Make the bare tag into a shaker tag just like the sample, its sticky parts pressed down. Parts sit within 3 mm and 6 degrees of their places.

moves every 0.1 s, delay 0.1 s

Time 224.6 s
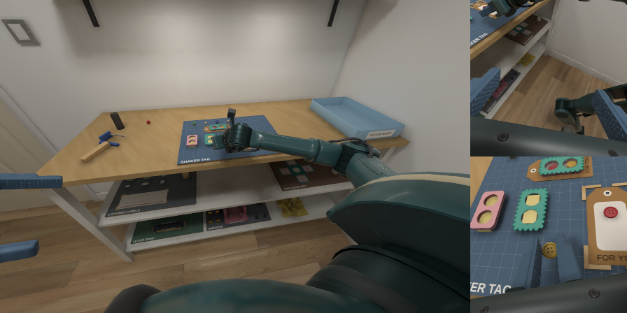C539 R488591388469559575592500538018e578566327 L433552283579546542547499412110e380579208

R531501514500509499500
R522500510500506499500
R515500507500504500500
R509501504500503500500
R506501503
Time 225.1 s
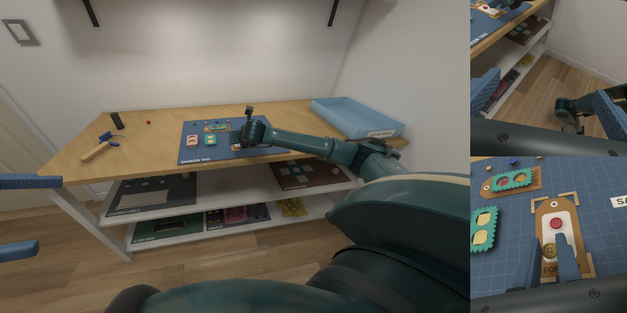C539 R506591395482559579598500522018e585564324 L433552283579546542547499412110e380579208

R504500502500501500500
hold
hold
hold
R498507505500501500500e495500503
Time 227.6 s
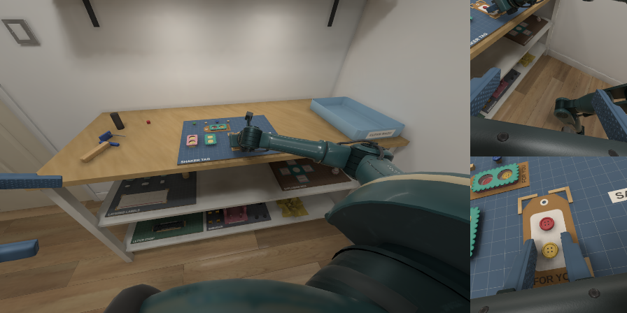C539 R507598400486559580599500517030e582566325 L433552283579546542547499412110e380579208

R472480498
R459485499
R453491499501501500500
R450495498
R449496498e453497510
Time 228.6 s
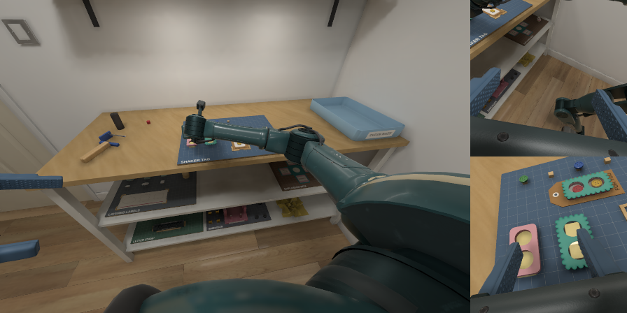C539 R464587399487557581599499516066e543559336 L433552283579546542547499412110e380579208

R484499499e486490500
R490499500e491493500
R493500500e494493500
R496499500501500500500e497495500
hold
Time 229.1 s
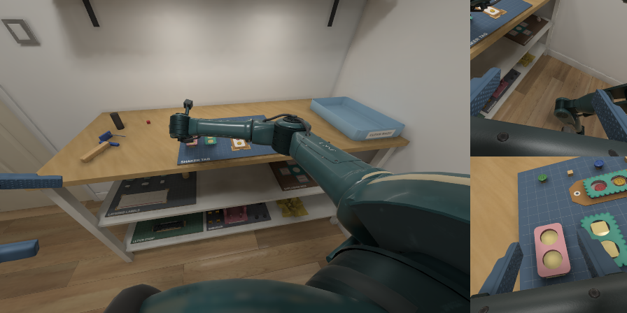C539 R455587399487558581599500516066e535553336 L433552283579546542547499412110e380579208

hold
hold
R500507504500500501492
R499514508
R498518510
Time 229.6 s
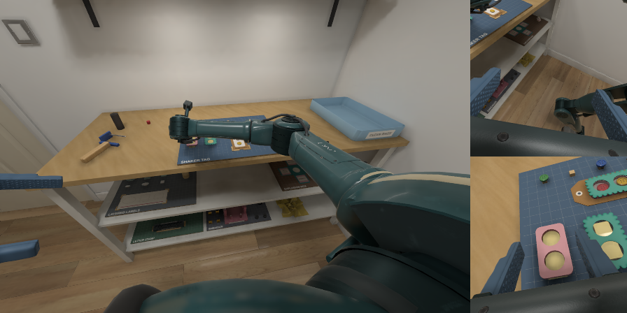C539 R455588400487557581599500516058e534553336 L433552283579546542547499412110e380579208

R498516509e495503498
R498514506e496498499
R499509503e497497500
R500506501e499499500
R500503501
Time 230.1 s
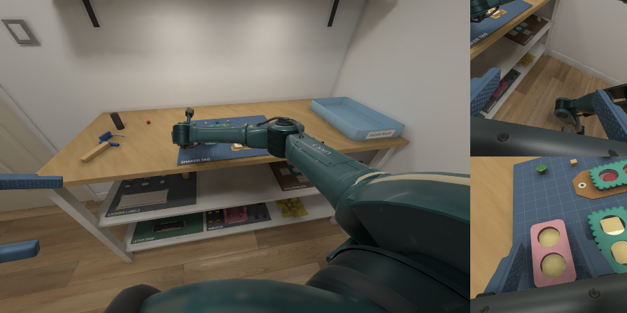C539 R454596403487557581599500516058e532554335 L433552283579546542547499412110e380579208

R500502501
R500501500
hold
hold
R500500500500500500460
R500500500500500500460
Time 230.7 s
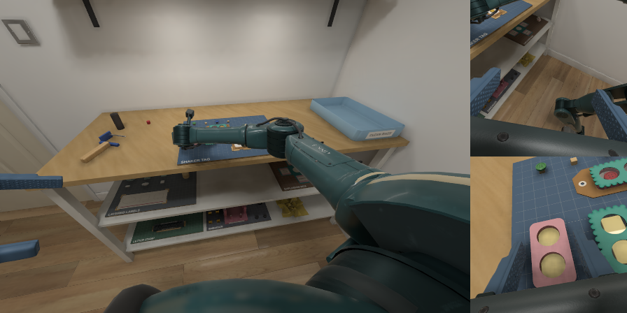C539 R454596403487557581599501516058e531555335 L433552283579546542547499412110e380579208

R500500500500500500460
R500500500500500500460
R500500500500500500490
R500500500500500500490
R500498500500500500490
R501491500
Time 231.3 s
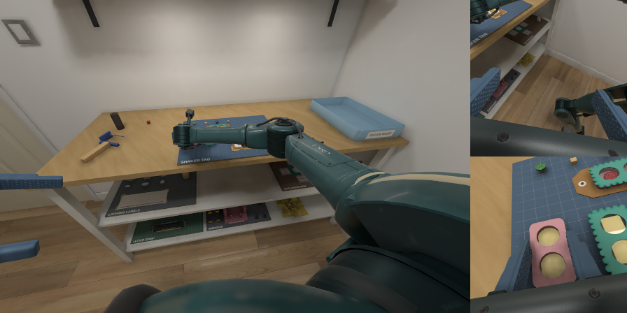C539 R454596403487557581599501516042e531555335 L433552283579546542547499412110e380579208

R504482500
R519482498
R534487496
R545494496
R549500495
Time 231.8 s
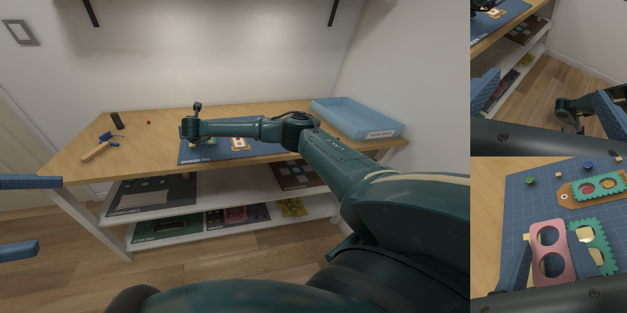C539 R464589402486557581599501516042e541551337 L433552283579546542547499412110e380579208

R552504495
R552504495e550496494
R551504494e548494491
R549504494
R542504495
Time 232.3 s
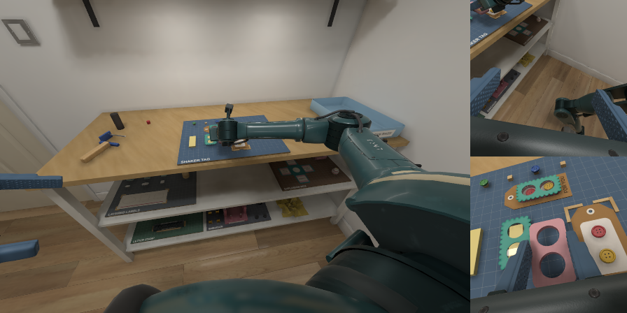C539 R492590399486556581599501516042e568550335 L433552283579546542547499412110e380579208

R533503497
R523501498
R515501499
R509501499
R506501499
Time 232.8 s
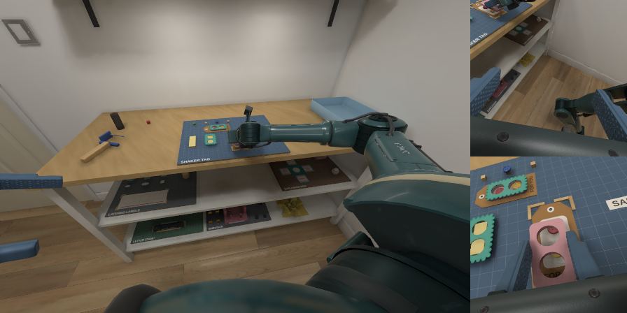C539 R505591397487557581599501516042e583549329 L433552283579546542547499412110e380579208

hold
R501500500
hold
hold
R499504508500500499500
R498508515
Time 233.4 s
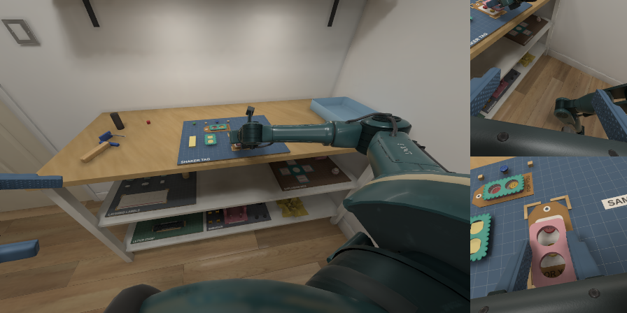C539 R507592397487557581599500516042e584549328 L433552283579546542547499412110e380579208

R497511517
R498511515
R499510509
R499509503
R500506500
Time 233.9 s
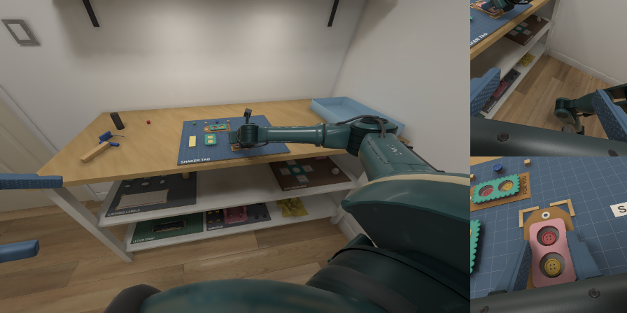C539 R506597404487557581599500516042e580551330 L433552283579546542547499412110e380579208

R500504500
hold
hold
R500503500499500500513
hold
hold
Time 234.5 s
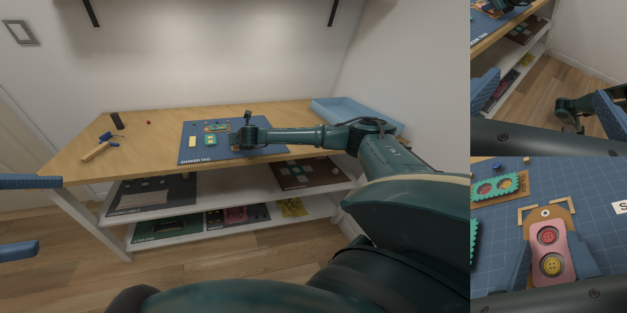C539 R506598404487557581599500516042e580552330 L433552283579546542547499412110e380579208

hold
R500501500
R500495500
R501489499500500499469
R501489500
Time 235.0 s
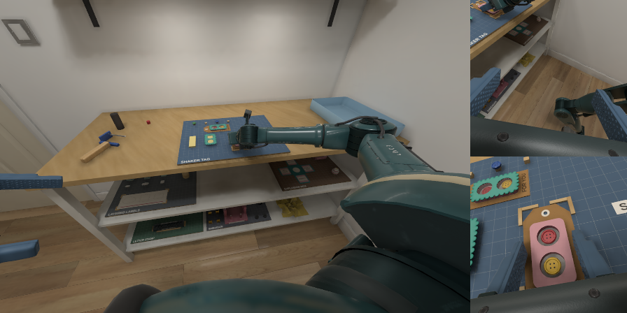C539 R506597404487557581599500516055e580552330 L433552283579546542547499412110e380579208

R500496500500500500500
hold
hold
hold
hold
R500504500
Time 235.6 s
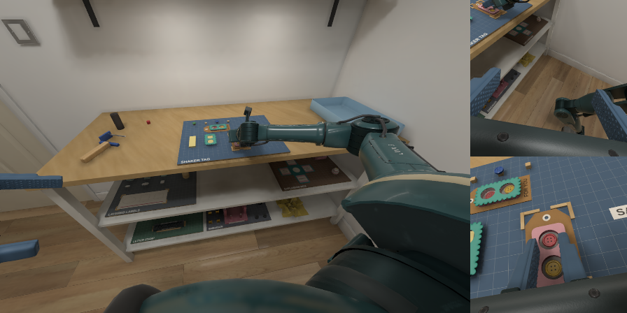C539 R506595404487557581599500516024e580551330 L433552283579546542547499412110e380579208

R500509500e500500500
R500512500e497502501
R500511500e499503500
R501512499e499503500
hold
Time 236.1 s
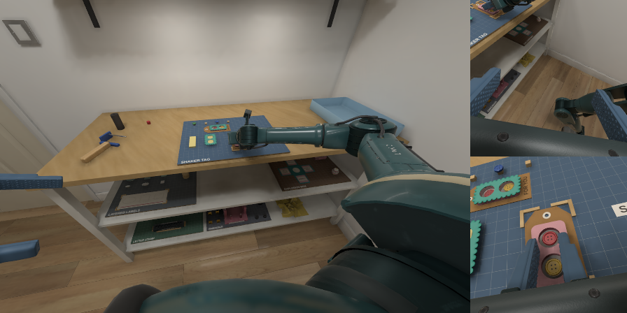C539 R506597405487556582599500516024e580551331 L433552283579546542547500412110e380579208

hold
R501501499
R498491499497500499540
R485480498498500500540
R470474497500500500540
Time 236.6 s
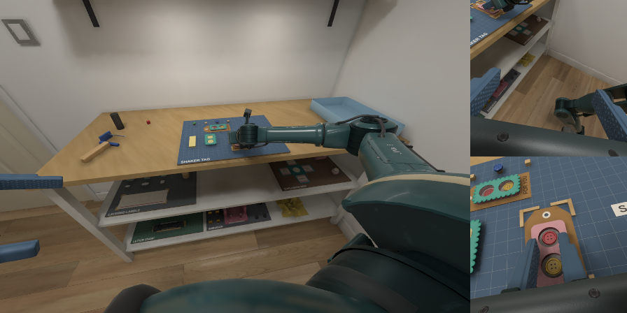C539 R506596404487557581599500516027e580550330 L433552283579546542547499412110e380579208

R457483496500500500538
R451493496e458498513
R455498496
R463498497
R474498497
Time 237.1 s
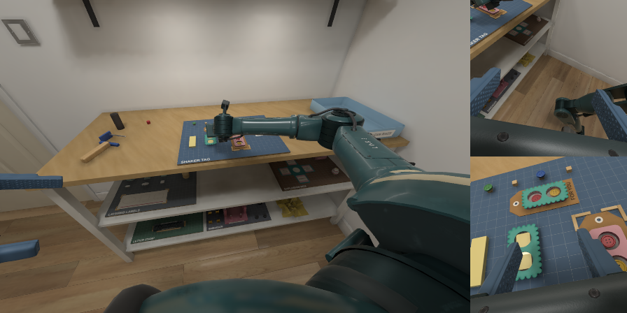C539 R484588402487557581599500516072e562549336 L433552283579546542547499412110e380579208

R484498498
R491499499
R494500500
hold
hold
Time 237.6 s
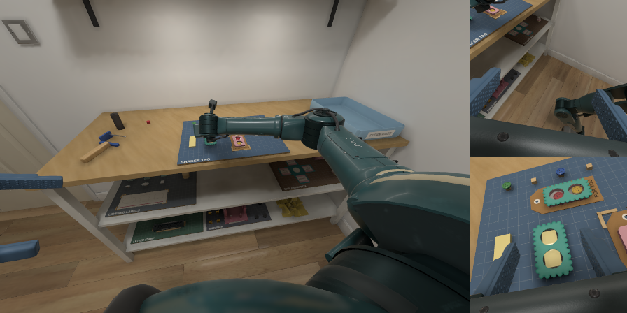C539 R475588402487557581599500516074e554550337 L433552283579546542547499412110e380579208

hold
R499507504500500500492
R498514508
R497517510
R498516509
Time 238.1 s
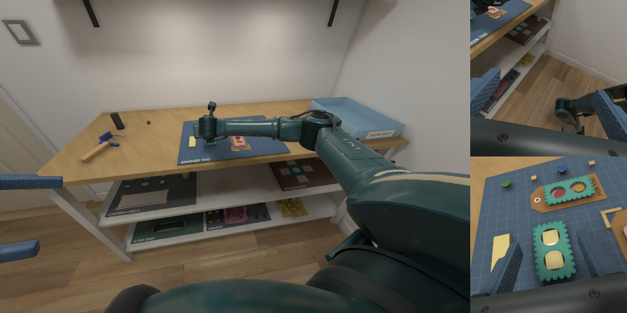C539 R475591404487557581599500516066e552551337 L433552283579546542547499412110e380579208

R499514506
R500509503
R499506501
R499504501
hold
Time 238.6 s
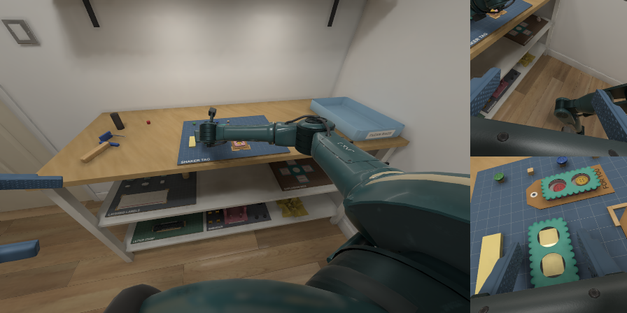C539 R474597406487557581599500516066e550554337 L433552283579546542547499412110e380579208

R500501500
hold
hold
R500499500500500500460
R500499500500500500460
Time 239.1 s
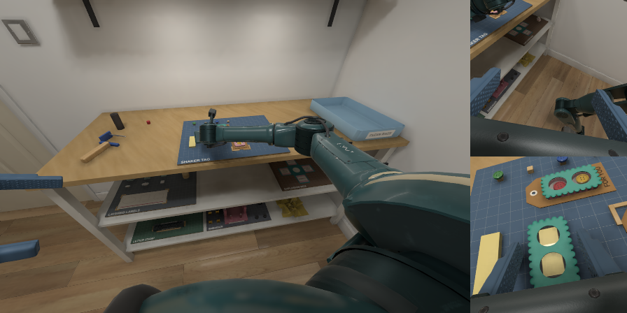C539 R474598407487557581599500516066e550555337 L433552283579546542547499412110e380579208

R500500500500500500460
R500500500500500500460
R500498500500500500490
R501490499499500500490
R505481498500500500490
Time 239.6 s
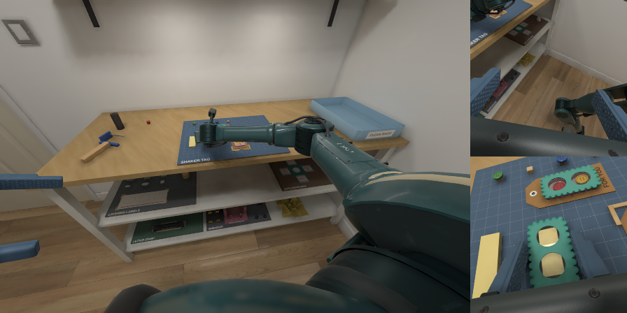C539 R474597407487557581599500516052e550554337 L433552283579546542547499412110e380579208

R521482495
R539489491e540490497
R549497488
R551503486
R545505488
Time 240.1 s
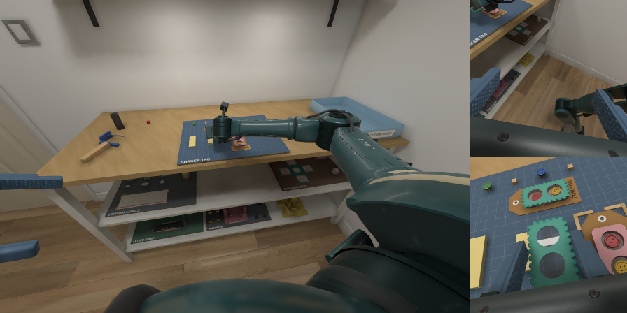C539 R485590403487557581599500516052e566550335 L433552283579546542547499412110e380579208

R537504490
R526502493
R516502496
R509502498
R506501498
